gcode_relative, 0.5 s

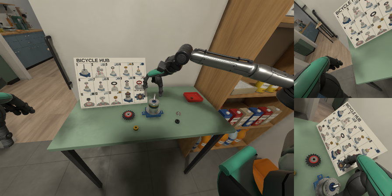R 513 -253 174, 2 0 -100, 92 40 1, 84, tips 15 -3 125, 24 96 126, 6 96 126, -10 41 65, -22 39 59. L 450 212 195, 0 1 -100, -100 0 0, 96, tips 15 12 123, 21 -106 124, 4 -106 125, -13 -107 122, -28 -104 102. Base. Camera 143 -38 448, 71 -36 -61, -41 -91 6

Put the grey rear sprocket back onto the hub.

T1 G91 G1 X19.0 Y92.3 Z-39.9 A-0.1 B0.4 C11.5 S84.1
T1 M100 (little) 0.1 -0.5 1.3
